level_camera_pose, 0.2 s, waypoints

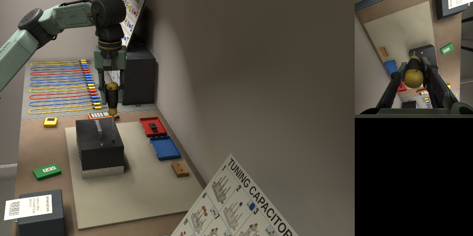R -157 450 1004, 3 100 5, -100 3 -5, 32. Base. Camera 750, 3 45 89, 100 -7 0
R461612501503600505400503495032 B500500500

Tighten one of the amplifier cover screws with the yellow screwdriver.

R452613505501600505403502476023
